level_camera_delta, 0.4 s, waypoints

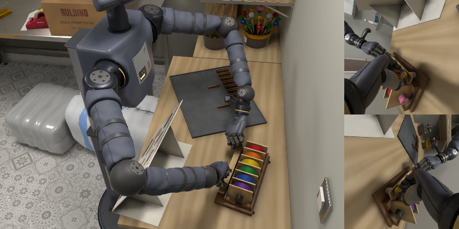R 145 1090 746, 45 89 -2, 3 1 100, 3, tips 11 34 122, 17 59 124, 6 43 70, -10 40 62, -21 40 56. L 229 1093 930, 29 90 -33, 75 0 66, 7, tips 17 -32 123, 15 -65 125, 7 -44 66, -10 -41 59, -21 -40 53. Base. Camera 1170, -3 69 72, 100 4 0

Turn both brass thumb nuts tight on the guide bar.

R501501500501535500497t501502499i500498499m500500499r500500500l500500500 L500500500500520500493t500498500i500502500m500500499r500499500l500500500 B500500500
